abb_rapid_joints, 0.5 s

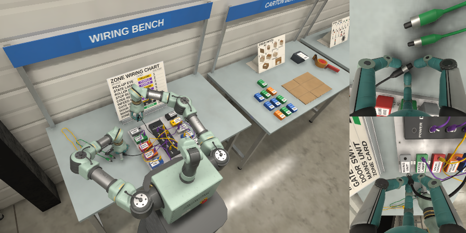R joints 97 9 -86 61 -127 119 43, 601 -38 189, 0 1 -100, -86 51 0, 8, tips 0 -7 143, 14 11 149, -8 8 147. L joints 90 29 -109 95 -114 83 85, 505 139 4, -3 -2 -100, 73 69 -3, 30, tips 0 23 132, 20 -11 133, -20 -12 132. Torso joints 373. Base. Camera -242 334 1332, 49 -40 -77, -54 -84 9
T_ROB_R: MoveAbsJ [96.6,8.5,-86.1,61.0,-127.5,119.4,42.8], vmax, fine, tool0;
T_ROB_R: g_MoveTo 7.7;
T_ROB_R: Set_thumb [0.0,-6.8,143.0];
T_ROB_R: Set_index [13.8,10.8,148.6];
T_ROB_R: Set_middle [-7.7,8.2,146.6];
T_ROB_L: MoveAbsJ [89.7,29.3,-109.2,95.1,-114.4,83.1,85.2], vmax, fine, tool0;
T_ROB_L: g_MoveTo 29.7;
T_ROB_L: Set_thumb [0.0,22.9,132.5];
T_ROB_L: Set_index [19.8,-11.2,132.5];
T_ROB_L: Set_middle [-19.7,-11.5,132.5];
Set_torso [373.2];
Set_base [0.0,0.0,0.0];

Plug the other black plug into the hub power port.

T_ROB_R: MoveAbsJ [96.6,8.5,-86.1,60.9,-127.4,119.5,42.8], vmax, fine, tool0;
T_ROB_R: g_MoveTo 0.0;
T_ROB_R: Set_thumb [2.0,6.3,135.0];
T_ROB_R: Set_index [-12.9,-3.8,130.6];
T_ROB_R: Set_middle [9.3,-0.8,136.6];
T_ROB_L: MoveAbsJ [89.6,29.2,-109.2,95.0,-114.5,83.1,85.2], vmax, fine, tool0;
T_ROB_L: g_MoveTo 17.2;
T_ROB_L: Set_thumb [0.0,15.8,132.5];
T_ROB_L: Set_index [13.5,-8.0,132.6];
T_ROB_L: Set_middle [-13.7,-8.2,132.6];
Set_base [0.1,0.1,0.0];
